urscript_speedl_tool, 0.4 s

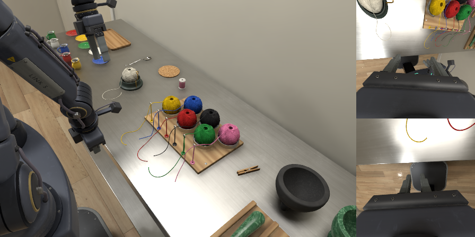R -241 574 486, -8 97 22, 59 22 -77, 24. L -234 388 699, 21 94 -28, 57 -35 -74, 80. Camera 609, 2 68 73, 100 -3 0

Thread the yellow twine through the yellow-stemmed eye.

speedl(in_tool([0.074, 0.018, -0.194, 0.17, -0.14, 0.01]), a=5) # right
rq_move(85) # right
speedl(in_tool([-0.001, 0.000, 0.000, 0.00, 0.00, 0.00]), a=5) # left
rq_move(70) # left
